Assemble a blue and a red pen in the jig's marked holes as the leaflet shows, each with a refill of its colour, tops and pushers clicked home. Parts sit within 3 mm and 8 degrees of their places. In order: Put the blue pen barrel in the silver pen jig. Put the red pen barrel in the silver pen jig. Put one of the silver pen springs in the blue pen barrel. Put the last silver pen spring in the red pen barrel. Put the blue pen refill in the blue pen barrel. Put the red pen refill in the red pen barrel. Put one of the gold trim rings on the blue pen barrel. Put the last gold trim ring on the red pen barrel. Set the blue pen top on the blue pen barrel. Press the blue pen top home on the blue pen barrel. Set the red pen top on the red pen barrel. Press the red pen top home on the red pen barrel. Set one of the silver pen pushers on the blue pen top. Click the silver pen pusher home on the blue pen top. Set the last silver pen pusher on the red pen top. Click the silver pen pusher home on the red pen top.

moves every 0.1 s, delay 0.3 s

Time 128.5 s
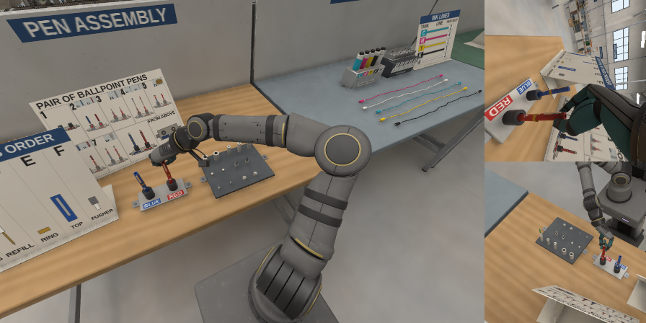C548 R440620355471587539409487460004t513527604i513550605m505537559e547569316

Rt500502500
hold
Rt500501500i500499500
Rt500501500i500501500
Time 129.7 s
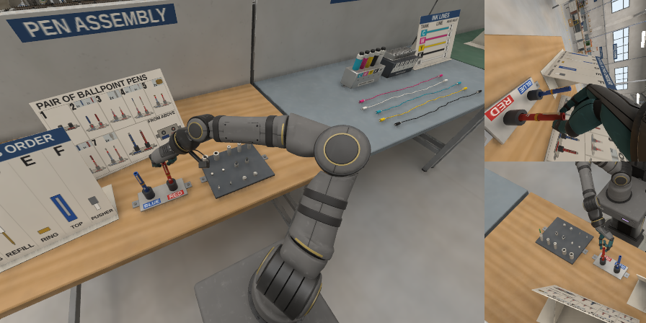C548 R440620355471587539409487460008t513524604i513552605m505537559e547569316

R500497500
R500492500t500499500m500500502
R501488500
R501486500
R501488501
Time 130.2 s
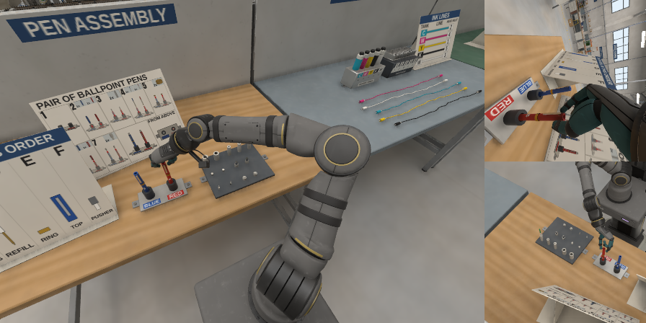C548 R440620355471587539409487460010t513524604i513555605m505537561e547569316

hold
R500496501
hold
hold
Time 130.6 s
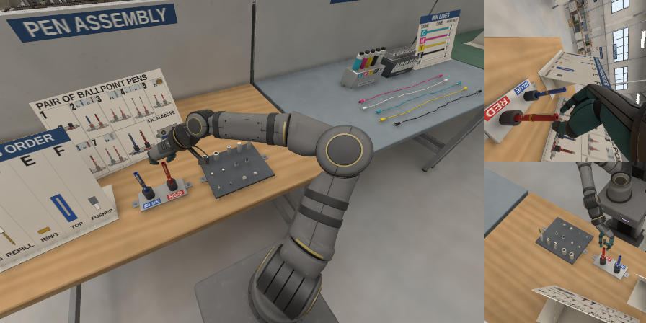C548 R440616354471587539409487460010t513523604i513555605m505537563e547568315

hold
Rt500505500i500495500
hold
hold
Rt500504500i500495500
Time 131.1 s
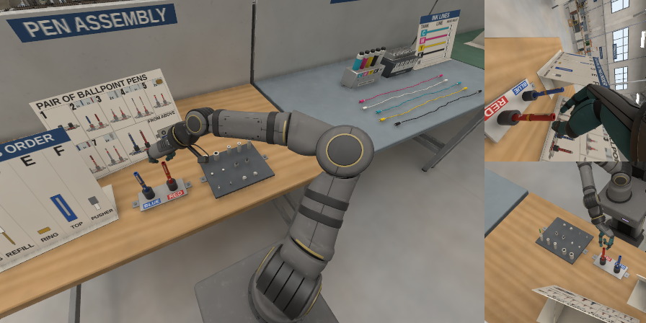C548 R440615355471587539409487460010t513523604i513555605m505537563e547568315

Rt500504500i501495500
Rt500504500i501495500
Rt500504500i501494500
Rt499504500i500495500
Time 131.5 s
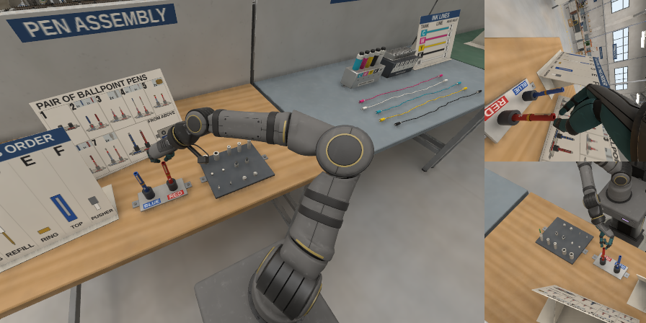C548 R440615355471587539409487460001t513529604i513548606m505537563e547568315

Rt500504500
Rt500504500
Rt501503499i501495499m500500499
Rt501505498i501495498m500500497
